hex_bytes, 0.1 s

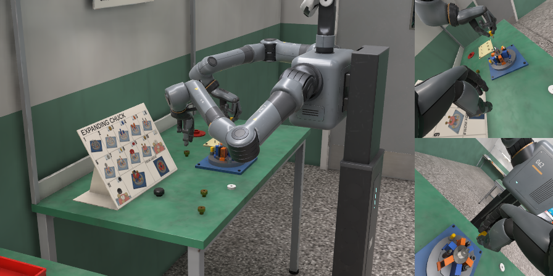R 97 617 2186, 11 99 -5, 96 -12 -24, 5, tips 17 36 123, 24 57 125, 6 57 124, -13 42 57. L -74 639 1971, 0 100 0, -14 0 -99, 26, tips 16 -25 124, 25 -68 125, 6 -68 125, -13 -40 67. Base. Camera 813, 0 31 95, 100 0 0

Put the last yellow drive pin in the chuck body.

71B7EC8647F480B77AFFF800800800800800800800800800800800800800800800800800800BA9800800800800800800800800800800800800800800800
